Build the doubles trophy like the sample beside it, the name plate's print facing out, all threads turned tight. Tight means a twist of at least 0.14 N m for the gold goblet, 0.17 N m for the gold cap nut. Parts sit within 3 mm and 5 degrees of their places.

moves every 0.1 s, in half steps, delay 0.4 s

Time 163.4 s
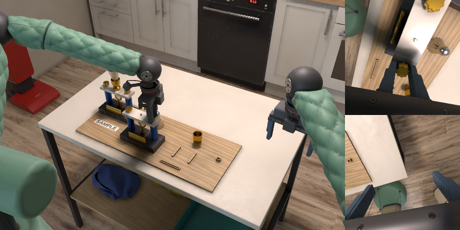C540 R579687434500600500579500439110e584660311 L476717505500600500539500592024e355622508

L498496499500604500500
L498496499500604500500e506544525
L497496498500606500500
L497496498499604502500e507542523
L497496500499606502500
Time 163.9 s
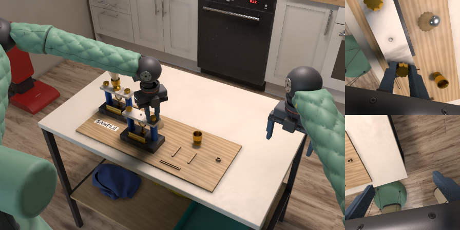C540 R579687434500600500579500439110e585659311 L476717505500600501597500523024e353633515

L497496500499606502500e508538519
L497496500500606500500
L497496500500604500500e508536516
L494496501500606500500
L494496501500606500500e509534515
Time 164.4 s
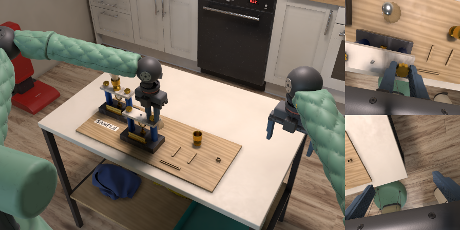C540 R579687434500600500579500439110e584660311 L476717504500600500571500429024e352644520

L497498500500606500500
L497496500500604500500e510530513
L497496500500606500500
L497496500500606500500e511530511
L497496500500604500500
